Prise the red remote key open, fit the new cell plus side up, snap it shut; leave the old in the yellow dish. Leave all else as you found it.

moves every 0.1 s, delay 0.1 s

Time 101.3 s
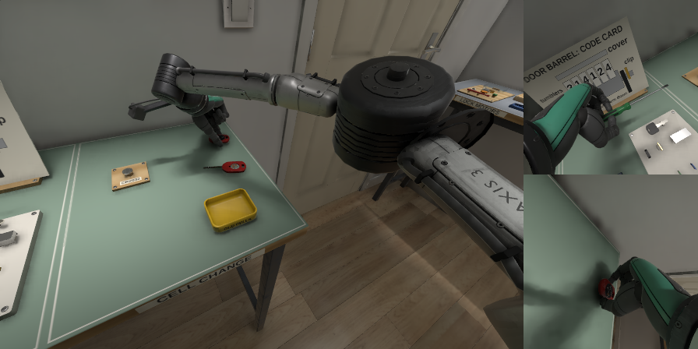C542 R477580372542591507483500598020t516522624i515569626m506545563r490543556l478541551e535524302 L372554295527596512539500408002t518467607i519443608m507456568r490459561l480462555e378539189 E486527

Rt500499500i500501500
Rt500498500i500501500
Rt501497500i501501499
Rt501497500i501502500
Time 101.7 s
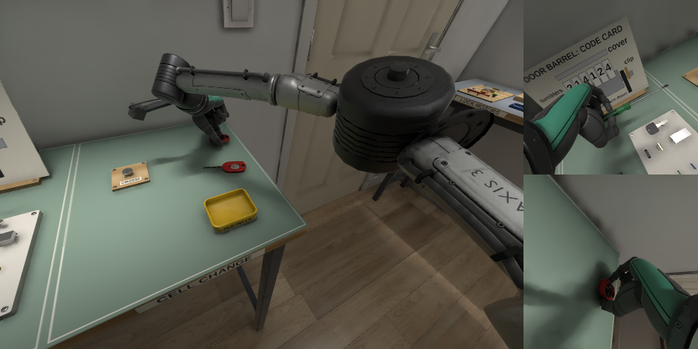C542 R477580372542591507483500598022t515521624i515572626m506545563r490543556l478541551e535524302 L372554295527596512539500408002t518467607i519443608m507456568r490459561l480462555e378539189 E486527

Rt500493500i500506499m500499504r500499504l500499502
Rt500492500i499507499m500498507l500498505
Rt500493500m500498508r500498507l500499504
Rt500495500i499501500m500500506
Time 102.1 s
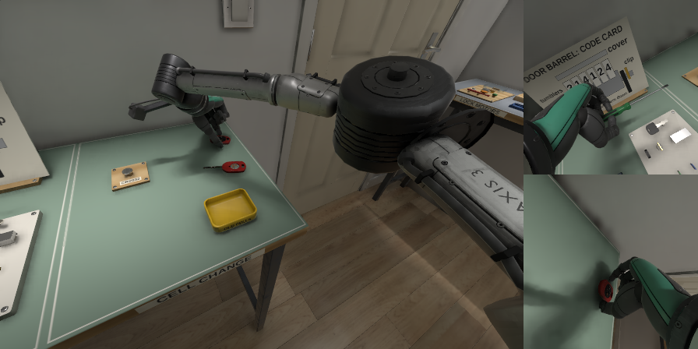C542 R477580372542591507483500598031t515515624i515579625m506543569r490541560l478540555e535525302 L372554295527596512539500408002t518467607i519443608m507456568r490459561l480462555e378539189 E486527

R501495500i500499501m500501505r500500504l500500502
R501487500r500500502
R500480500t500502500r500500502
R500478499t500504501l500500502
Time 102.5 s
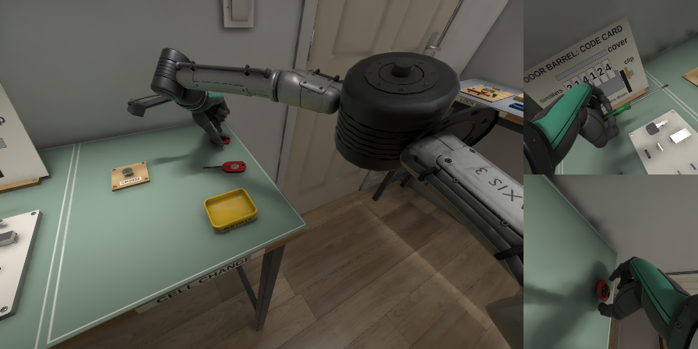C542 R477576372542591507483500599034t515512624i515578626m506544574r490541564l478540557e536523302 L372554295527596512539500408002t518467607i519443608m507456568r490459561l480462555e378539189 E486527

R500483499r500500502
hold
R500498500t500501500l501500501
Rl501499501
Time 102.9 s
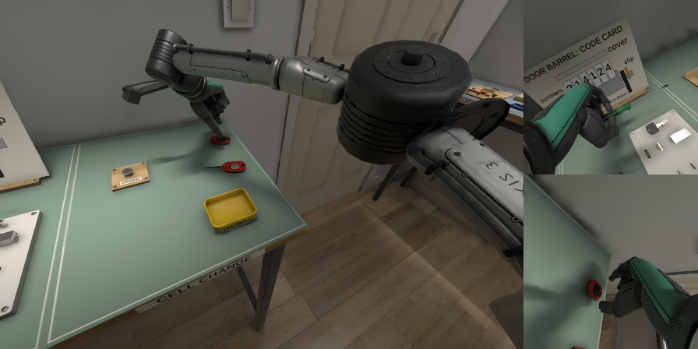C542 R477571372542591507483500599030t515516625i515578626m506544574r490541566l478540559e536521301 L372554295527596512539500408002t518467607i519443608m507456568r490459561l480462555e378539189 E486527

Rr500499500
Rt501510500
Rt502523500
Rt504534492
Rt505536488
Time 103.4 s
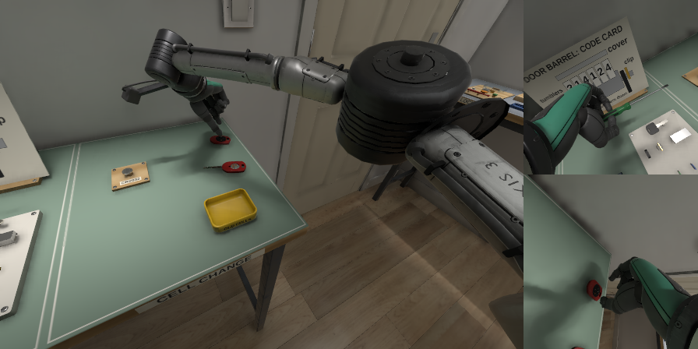C542 R477571372542591507483500599010t517535624i515578626m506544574r490540566l479539559e536521301 L372554295527596512539500408002t518467607i519443608m507456568r490459561l480462555e378539189 E486527

Rt506532485
hold
hold
hold
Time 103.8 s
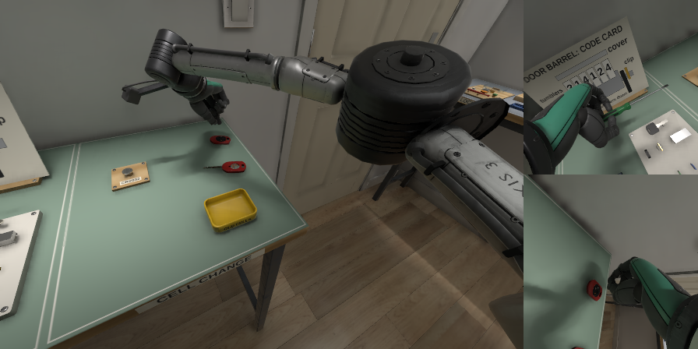C542 R477571372542591507483500598000t523566610i515578626m506544574r490540566l479539559e536521301 L372554295527596512539500408002t518467607i519443608m507456568r490459561l480462555e378539189 E486527

hold
hold
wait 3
Le501505502
hold
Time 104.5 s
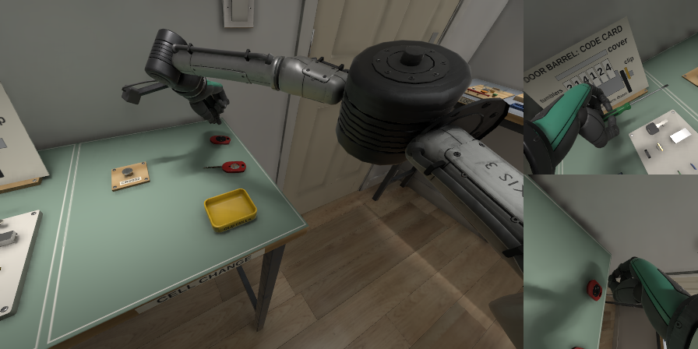C542 R477571372542591507483500598000t523567610i515578626m506544574r490540566l479539559e536521301 L372554295527596512539500408002t518467607i519443608m507456568r490459561l480462555e378539189 E486527

Le500508505
Le500510505
Le500512506
Le500511507
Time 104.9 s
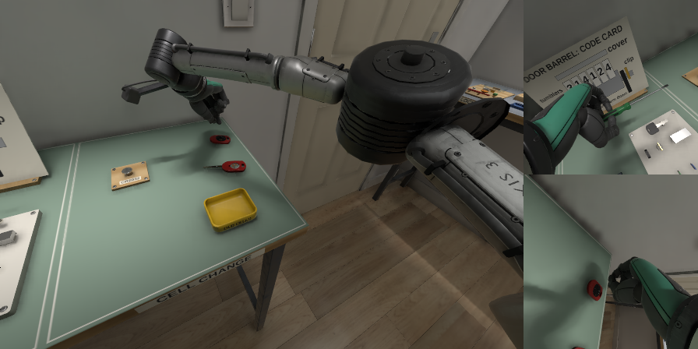C542 R477571372542591507483500598000t523567610i515578626m506544574r490540566l479539559e536521301 L372554295527596512539500408002t518467607i519443608m507456568r490459561l480462555e378543191 E486527

Le501513505
Le501514507
L500499499e501515509
Le502519511
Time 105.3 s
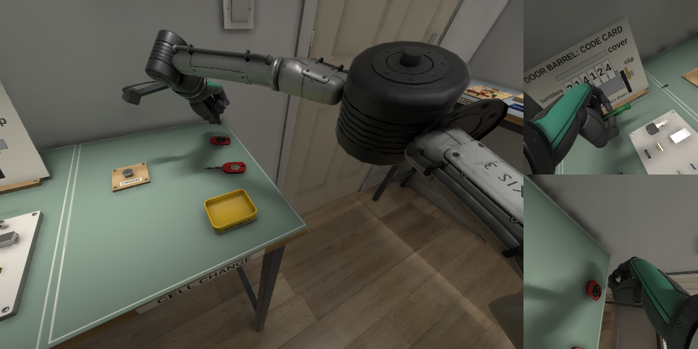C542 R477571372542591507483500598000t523567610i515578626m506544574r490540566l479539559e536521302 L372554295527596512539500408002t518467607i519443608m507456568r490459561l480462555e379549194 E486527

Le503521514
Le504522517
Le505525520
Le507526523
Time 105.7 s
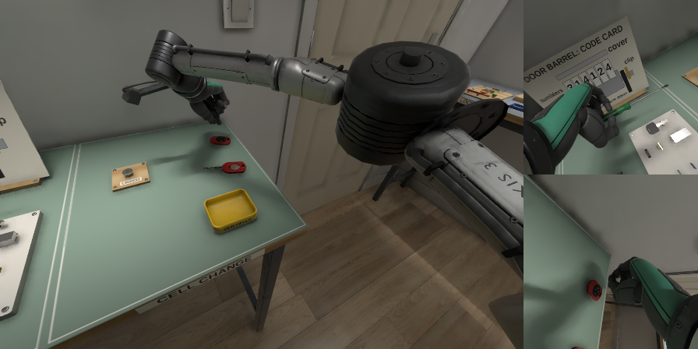C542 R477571372542591508483500598000t523567610i515578626m506544574r490540566l479539559e536521302 L372554295527596512539500408002t518467607i519443608m507456568r490459561l480462555e380558200 E486527

Le509526525
Le511524527
Le512523529
Le514522531
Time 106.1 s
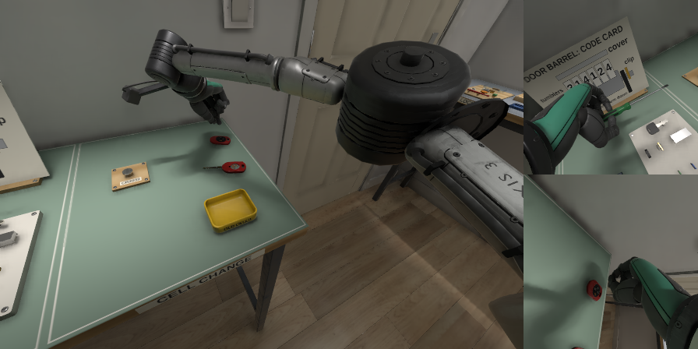C542 R477571372542591508483500598000t523567610i515578626m506544574r490540566l479539559e536521301 L372554295527596512539501408002t518467607i519443608m507456568r490459561l480462555e384569211 E486527

L500500500499500500500e515520532
R501499500500498500500 L503499501499500501500e515516530
R500501501500500500500 L499502500499500500500 B500500499
L499501501
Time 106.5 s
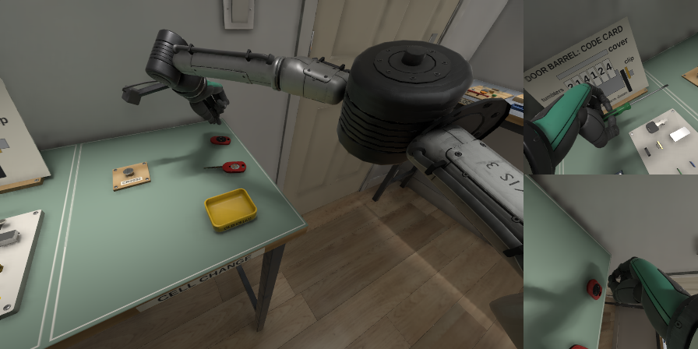C542 R477571372542591508482500598000t523567610i515578626m506544574r490540566l479539559e536521302 L372554295527596512539500408002t518467607i519443608m507456568r490459561l480462555e387572216 E486527

hold
hold
hold
hold
Le495494490
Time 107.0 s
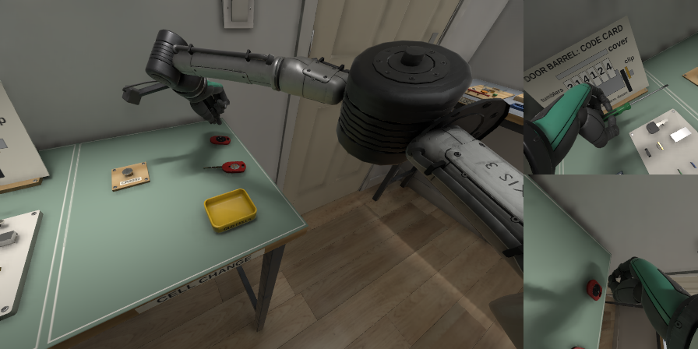C542 R477571372542591508483500599000t523567610i515578626m506544574r490540566l479539559e536521302 L372554295527596512539500408002t518467607i519443608m507456568r490459561l480462555e387572215 E486527

Le490486479
Le488479472
L500499499e489477472
Le490476474
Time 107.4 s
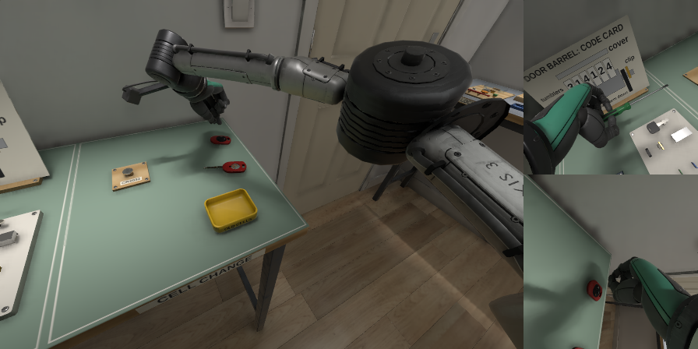C542 R477571372542591508483500599000t523567610i515578626m506544574r490540566l479539559e536521302 L372554295526596511539500408002t518467607i519443608m507456568r490459561l480462555e383565206 E486527

Le492480479
hold
hold
hold
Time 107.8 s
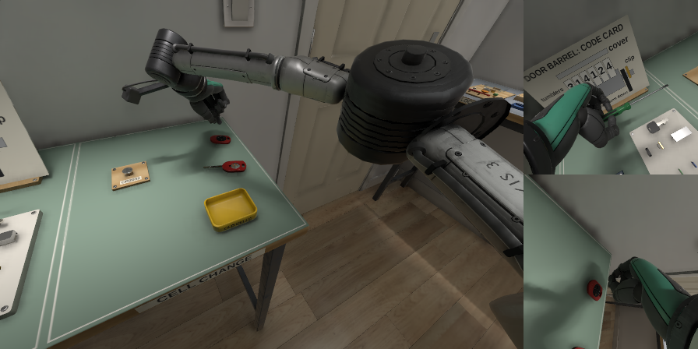C542 R477571372542591508483500599000t523567610i515578626m506544574r490540566l479539559e536521301 L372554295527596511539500408002t518467607i519443608m507456568r490459561l480462555e380559201 E486527

hold
L508495505500500501500
R500500500 L517491511500500502500
L527486517500501503500
L533483521499501503500
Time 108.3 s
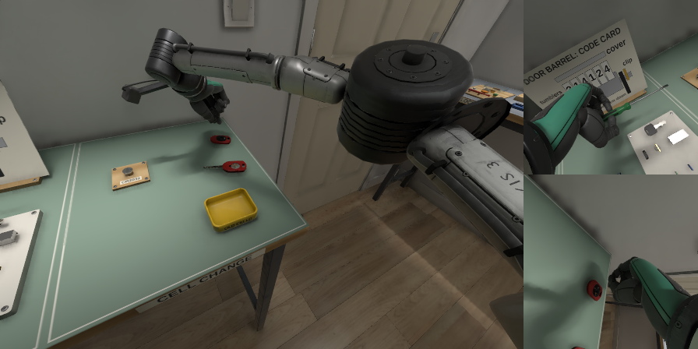C542 R477571372542591508483500599000t523567610i515578626m506544574r490540566l479539559e536521301 L376551298525596511539500408002t518467607i519443608m507456568r490459561l480462555e379553201 E486527

L533483521499501503500e492463507
L529485518500500502500e498490524
L529486518500500502500e503513540
L532485521500501502500e505510544
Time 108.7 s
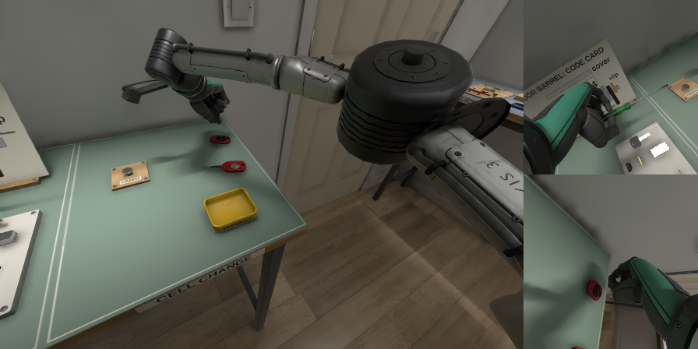C542 R477571372542591508483500599000t523567610i515578626m506544574r490540566l479539559e536521301 L388546306522597510538501408002t518467607i519443608m507456568r490459561l480462555e377547210 E486527

L534484522500501503500
L531485519500501503500
L524488514
L513493508500500501500
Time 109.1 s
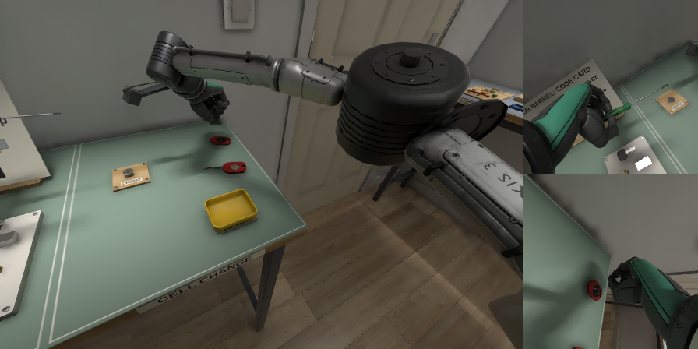C542 R477572372542591508483500599000t523567610i515578626m506544574r490540566l479539559e536521301 L401540314517598509537502407002t518467607i519443608m507456568r490459561l480462555e380548226 E486527

hold
L500499500
L500499499500500500500
hold
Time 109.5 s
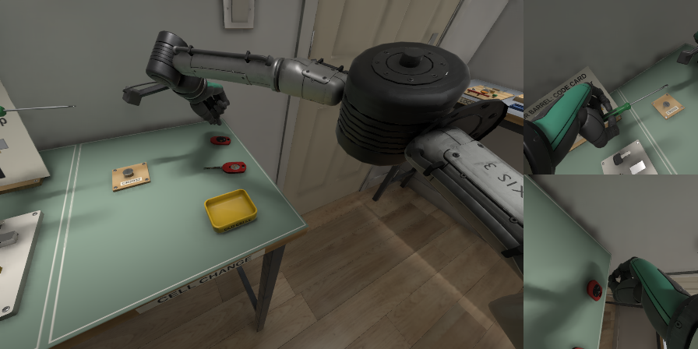C542 R477572372542591508483500598000t523567610i515578626m506544574r490540566l479539559e536521302 L403539315517598509537502407002t518467607i519443608m507456568r490459561l480462555e380548228 E486527

hold
Le498496497
Le495487491
Le493480486
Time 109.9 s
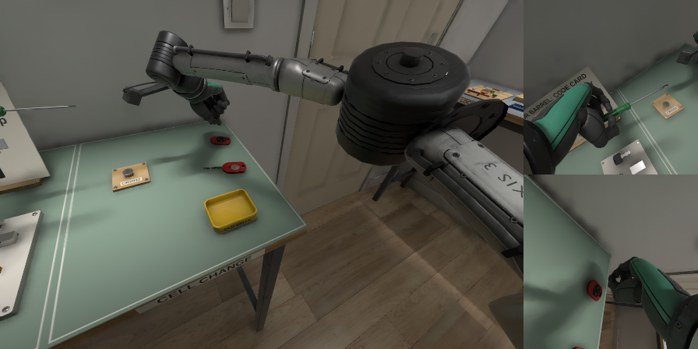C542 R477572372542591508483500599000t523567610i515578626m506544574r490540566l479539559e536521301 L403539315517598509537502407002t518467607i519443608m507456568r490459561l480462555e380546226 E486527

Le493477483
Le495479485
Le496482486
Le497483488
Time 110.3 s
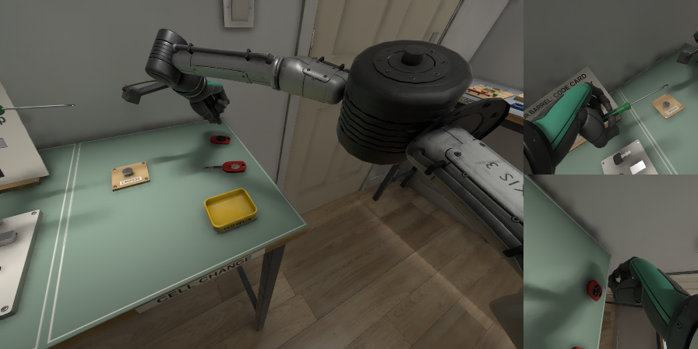C542 R477571372542591508483500599000t523567610i515578626m506544574r490540566l479539559e536521301 L403539315517598508537502407002t518467607i519443608m507456568r490459561l480462555e377537221 E486527

L499500500e498483490
Le499484491
Le499486491
Le499487491
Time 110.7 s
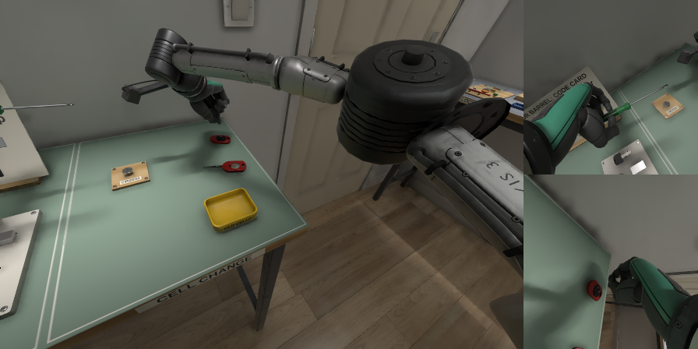C542 R477571372542591508483500599000t523567610i515578626m506544574r490540566l479539559e536521301 L403539315517598508537502407002t518467607i519443608m507456568r490459561l480462555e377531217 E486527

hold
hold
hold
hold
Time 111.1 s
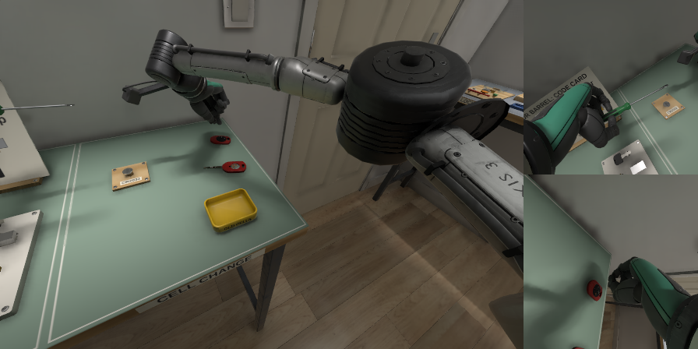C542 R477571372542591508483500599000t523567610i515578626m506544574r490540566l479539559e536521301 L403539315517598508537502407002t518467607i519443608m507456568r490459561l480462555e377529215 E486527

R503500497499495501500
R507500495498489503500
R512500492497482505500
R514501489496477507500 L502499500
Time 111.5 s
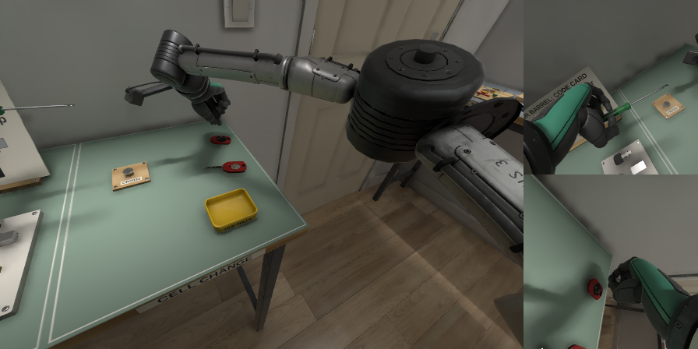C542 R479572371539592510473501596000t523567610i515578626m506544574r490540566l479539559e546520304 L403539315517598508537502407002t518467607i519443608m507456568r490459561l480462555e377529216 E486527

R516501486496473508500 L508500502499501503500
R518501486495470508500e560504499 L516501506498502507500
R519501486495469509500e557506495 L526502511497503510500
R519501487494469509500 L533503514496503513500
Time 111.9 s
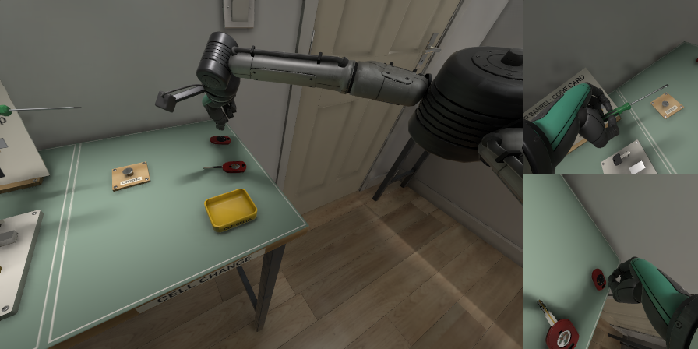C542 R485572365521596517435501576000t523567610i515578626m506544574r490540566l479539559e569522304 L408539317509599506535502406002t518467607i519443608m507456568r490459561l480462555e378528221 E486527

R519502486494469509500 L539503516496503516500e513488541
R519502487495469509500 L543504517495504518500e519485547
R519502487495469509500 L545505518495504518500e524485549
R519502488495468509500 L546506518495505518500e528486548
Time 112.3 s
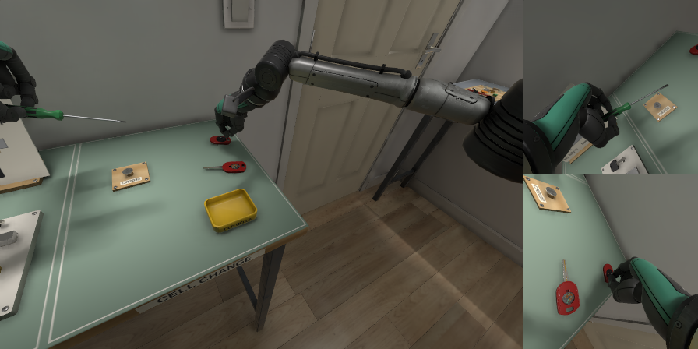C542 R491573360505599516412497547000t523567610i515578626m506544574r490540566l479539559e585528300 L421541323489599500530503405002t518467607i519443608m507456568r490459561l480462555e385523239 E486527

R518502488494468509500 L545506518495505518500
R518503488494469509500 L545506518495505518500
R518502488494469509500 L545505519495504518500
R518503488495469509500 L545506518495504518500e547482538
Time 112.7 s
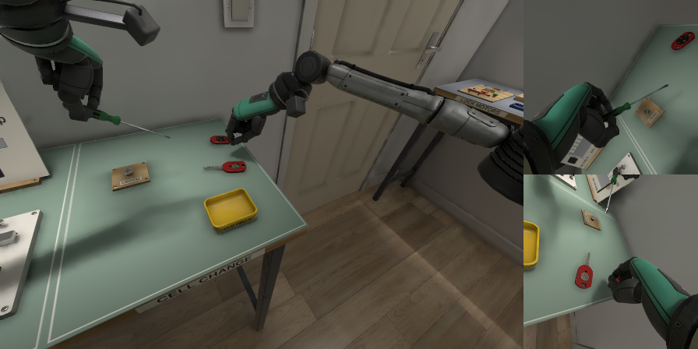C542 R498574355487599507401487506000t523567610i515578626m506544574r490540566l479539559e590537298 L439543330465593494523503403002t518467607i519443608m507456568r490459561l480462555e399517258 E486527

R516502489495471508500 L545506518495504518500e551474531
R514502490495474507500 L544506517495505518500e554473525
R510502492496479506500 L540505516496505516500e552481521
R507502494497485504500 L534505513497504514500
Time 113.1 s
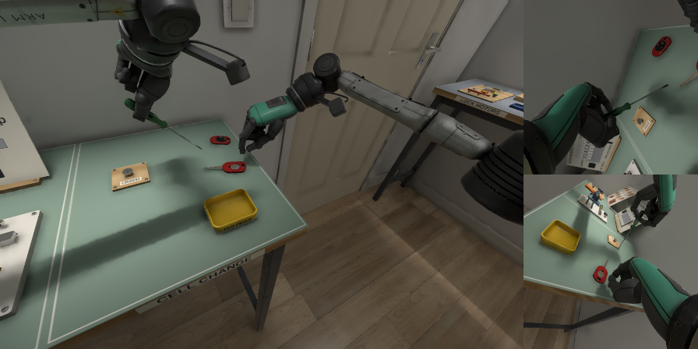C542 R504574350476597494408476471000t523567610i515578626m506544574r490540566l479539559e587541299 L455545337442581490517500401002t518467607i519443608m507456568r490459561l480462555e421508269 E486527

R503500497498492502500 L526504510498503511500
L519503507498502508500
R500500499 L511501504
L504500501
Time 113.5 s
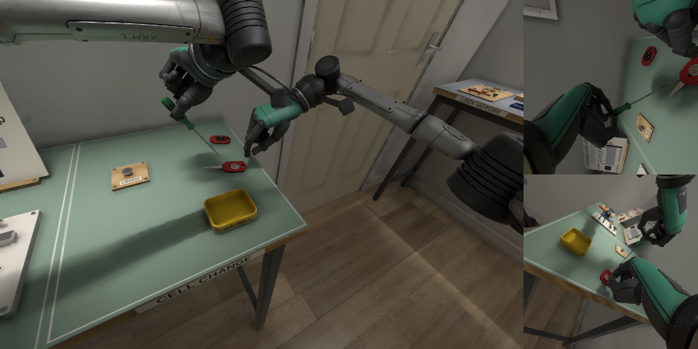C542 R505575349474596489412472462000t523567610i515578626m506544574r490540566l479539559e585542300 L465547341431571489514499401002t518467607i519443608m507456568r490459561l480462555e433508273 E486527

hold
hold
hold
hold
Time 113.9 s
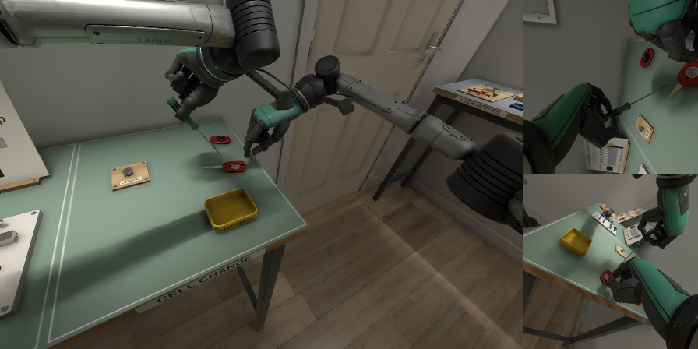C542 R505575349475596489412472462000t523567610i515578626m506544574r490540566l479539559e585542300 L465547341431571490514499401002t518467607i519443608m507456568r490459561l480462555e432508273 E486527

R497505499 L502507500
R493510498 L503513500500501500500
R493514497 L503511500
R495513498 L501504500
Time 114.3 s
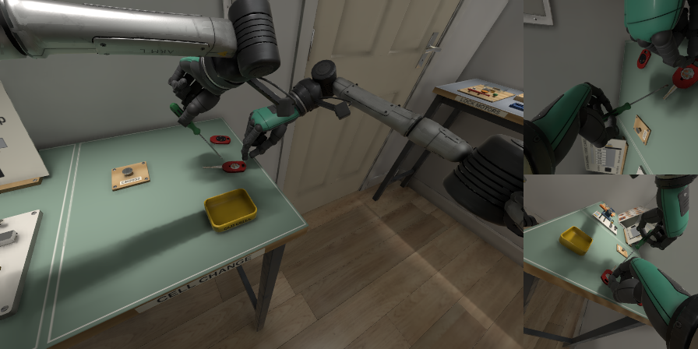C542 R503578348475596489412472462000t523567610i515578626m506544574r490540566l479539559e584544300 L466550341430571490513499401002t518467607i519443608m507456568r490459561l480462555e433509273 E486527

R498511499
R499508499
R500506499
hold
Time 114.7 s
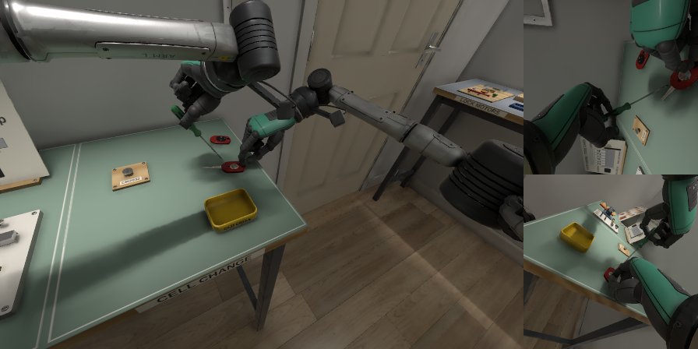C542 R502581348473596489412471462000t523567610i514580626m506544574r490540566l479539559e584545300 L466550342431571490513499401002t518467607i519443608m507456568r490459561l480462555e433509274 E486527

hold
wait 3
L499499501
hold
hold
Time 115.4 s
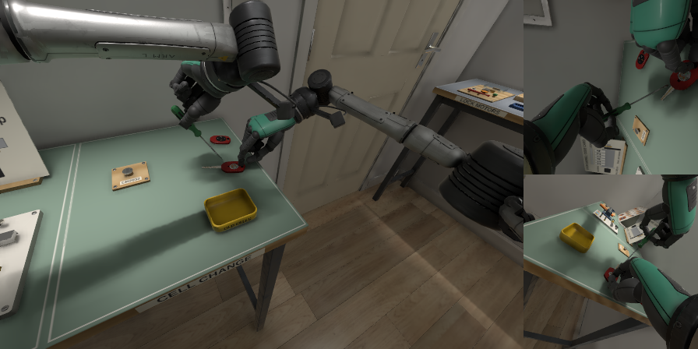C542 R502581348473596489412471462000t523567609i515580626m506544574r490540566l479539559e584545300 L466550342431571490513499401002t518467607i519443608m507456568r490459561l480462555e433509274 E486527

hold
L501503500
L502506500499501499500
L503508500499502498500
L502507500
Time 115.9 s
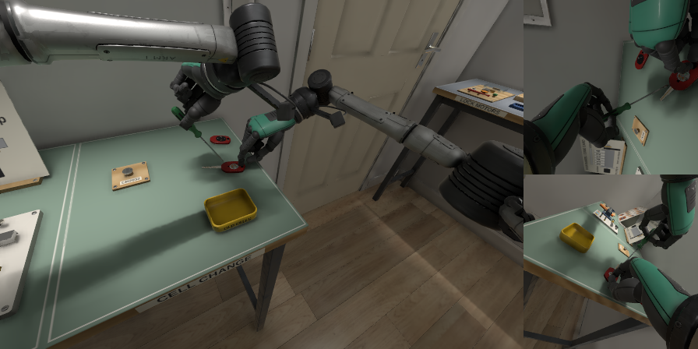C542 R502581348473596489412471462000t523567609i515580626m506544574r490540566l479539559e584545300 L467552342431572490512498401002t518467607i519443608m507456568r490459561l480462555e432510274 E486527

L502505500
L501502500500500499500
hold
hold
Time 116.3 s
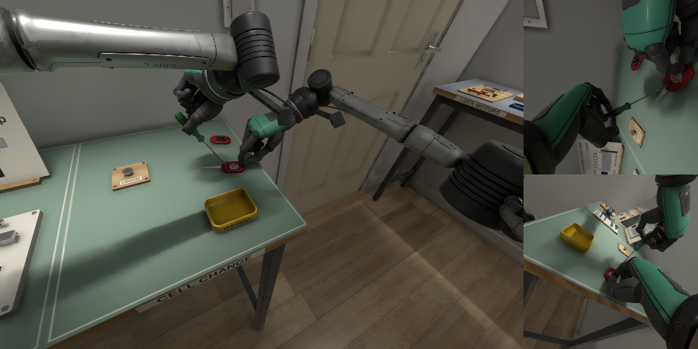C542 R502581348473596489412471462000t523567609i515581626m506544574r490540566l479539560e584545300 L467553341432573491511498401002t518467607i519443608m507456568r490459561l480462555e432511274 E486527

hold
L500500500
L501501500500499501500
L502502500
L502504501
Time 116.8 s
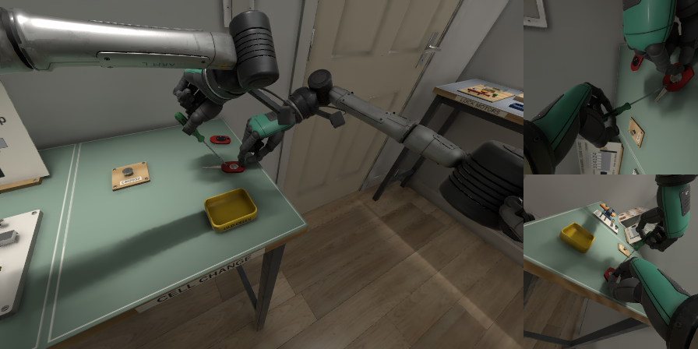C542 R502581348473596489412471462000t523567609i515580626m506544574r490540566l479539560e584545300 L468554341432572490512498401002t518467607i519443608m507456568r490459561l480462555e433511274 E486527

L502504501
L503505501
L503504501
L502504501
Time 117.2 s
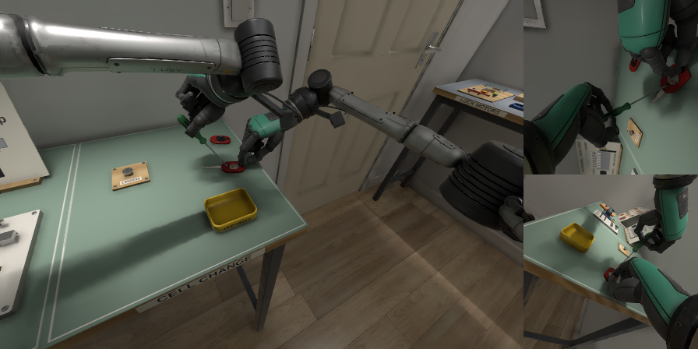C542 R502580348473596489412471462000t523567609i515580626m506544574r490540566l479539560e584545300 L469555341432572490512498401002t518467607i519443608m507456568r490459561l480462555e434512275 E486527

L501502500
hold
L500500500
hold
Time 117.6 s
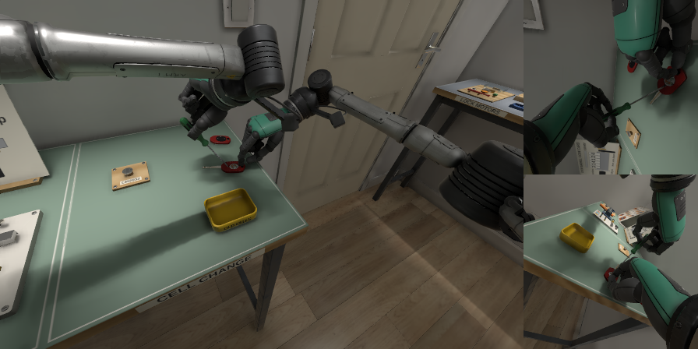C542 R502581348473596489412471462000t523567609i515581626m506544574r490540566l479539560e584545300 L469556341432572490512498401002t518467607i519443608m507456568r490459561l480462555e434512275 E486527

hold
L493505500501500492500
L487510499502500484500
L482514498503500480500
L483514498503500480500
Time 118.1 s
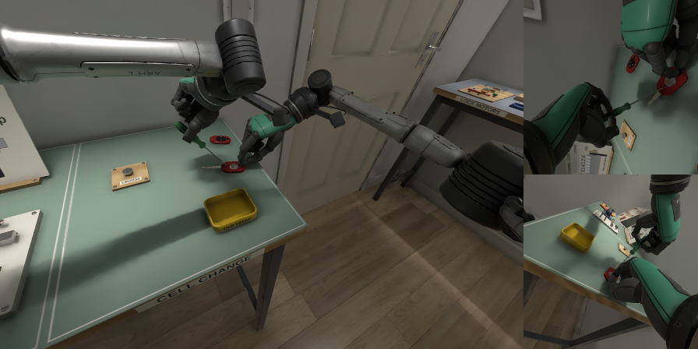C542 R502580348473596489412471462000t523567609i515580626m506544574r490540566l479539560e584545300 L465560341448585493511499401002t518467607i519443608m507456568r490459561l480462555e424514273 E486527

L485515499502500480500
L486515499502500480500
L487517499502500480500
L488518498503500480500
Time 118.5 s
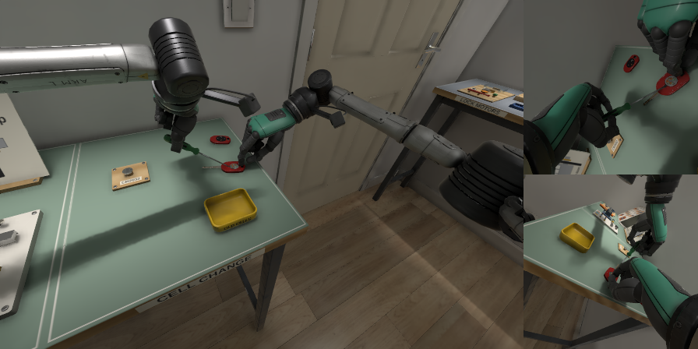C542 R502580348473596489412471462000t523568609i515580626m506544574r490540566l479539559e584545300 L461566340470595496511499401002t518467607i519443608m507456568r490459561l480462555e409520266 E486527

L490519499503500480500
L491519499502500481500
L493520500502500480500
L495520500502500481500
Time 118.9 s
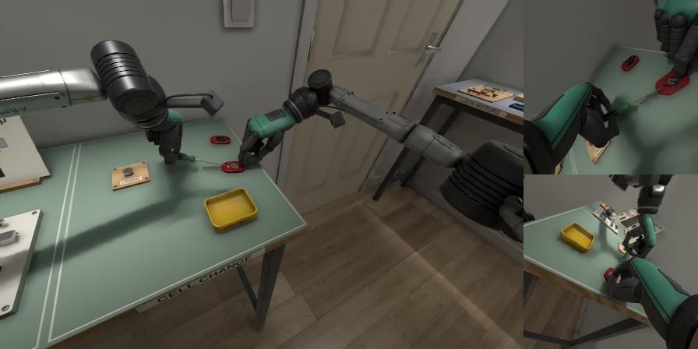C542 R502580348473596489412471462000t523567609i515580626m506544574r490540566l479539560e584545300 L458574340497600499511499401002t518467607i519443608m507456568r490459561l480462555e398528259 E486527

L497519500502500482500
L498516500502500485500
L499512500502500488500
L500508500501500492500
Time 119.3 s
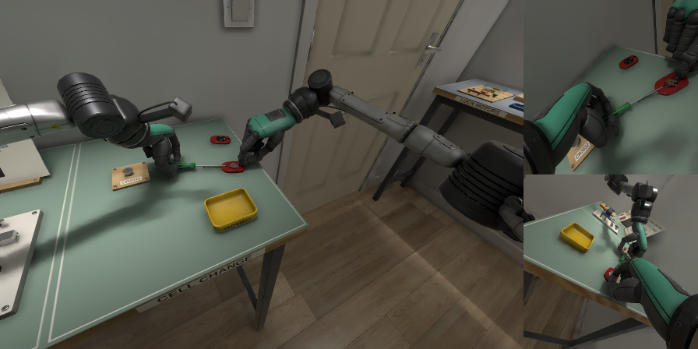C542 R502580348473596489412471462000t523567609i515580626m506544574r490540566l479539559e584545300 L458580340519598502511500401002t518467607i519443608m507456568r490459561l480462555e392535252 E486527

hold
L501502500500500499500
hold
hold
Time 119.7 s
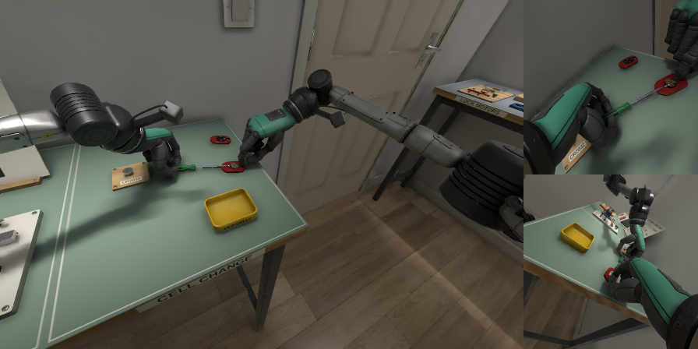C542 R502580348473596489412471462000t523568609i515580626m506544574r490540566l479539559e584545300 L458581340522597503511500401002t518467607i519443608m507456568r490459561l480462555e391536251 E486527

L501500501500500500500
L501498501500500502500
L501491501499500508500
L502484501498500515500
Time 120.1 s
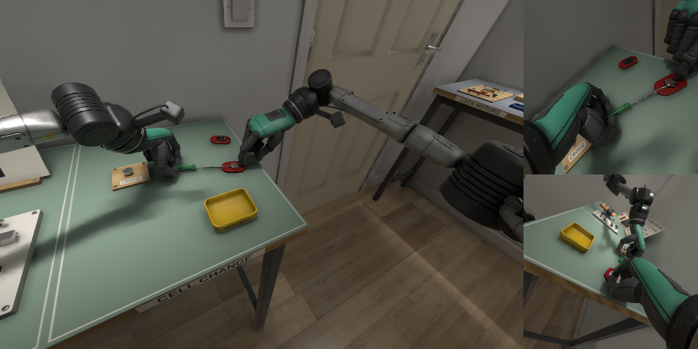C542 R502580348473596489412471462000t523567609i515580626m506544574r490540566l479539559e584545300 L458580340518598502510500401002t518467607i519443608m507456568r490459561l480462555e392535253 E486527

L504479502497500519500
L506480502497500520500
L507483502497500518500
L508488501498500513500
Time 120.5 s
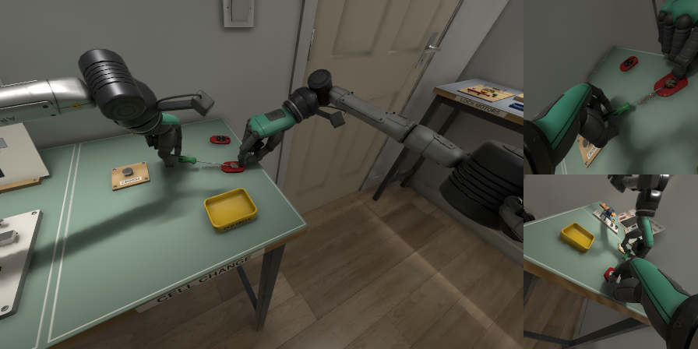C542 R502581348473596489412471462000t523567609i515581626m506544574r490540566l479539559e584545300 L459572340493600498511499401002t518467607i519443608m507456568r490459561l480462555e400527261 E486527

L506495501
L504501501500500500500
L502504501501500497500
R500503500 L502504501501500497500
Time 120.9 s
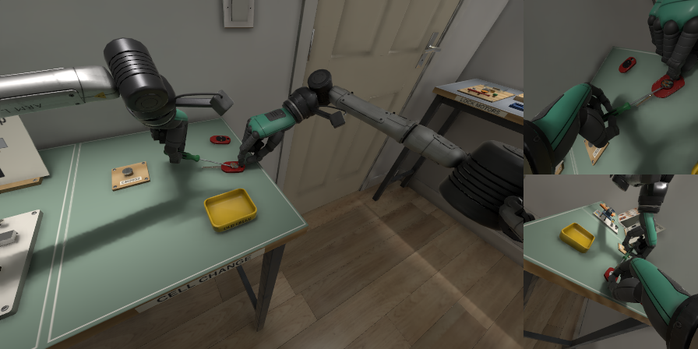C542 R502580348473596489412471462000t523567609i515580626m506544574r490540566l479539560e584545300 L461572341489599498511499401002t518467607i519443608m507456568r490459561l480462555e402526263 E486527

R500498500e501494500 L501503500500500498500
R500492500501501498500
R500484500501503497500
R500479499501506495500
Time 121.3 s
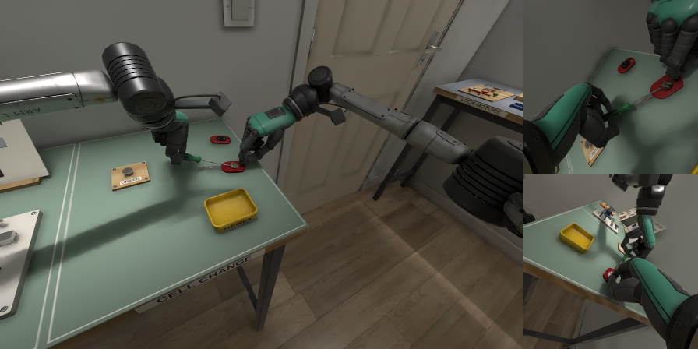C542 R502576348476597490410474464000t523568609i515578626m506544574r490540566l479539559e585543300 L462572340491600498511499401002t518467607i519443608m507456568r490459561l480462555e402527262 E486527

R500480499502510493500
R499484499502512492500
R499487499502514491500
R498487499502514491500
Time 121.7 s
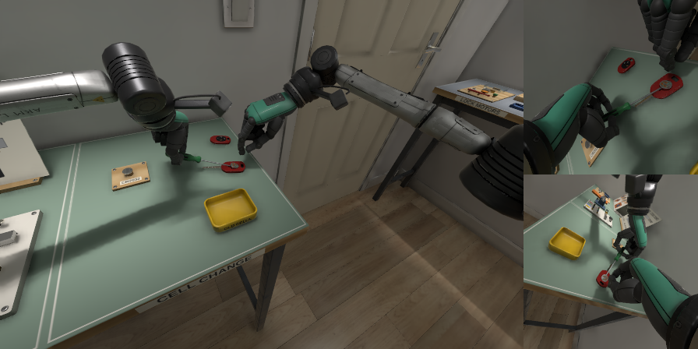C542 R502571348485599495404484477000t523567609i515578626m506544574r490540566l479539560e588537299 L462572340491600498511499401002t518467607i519443608m507456568r490459561l480462555e402527262 E486527

R499488499502512492500
R499489499502510493500
R499492499501508494500
R499494500501506496500
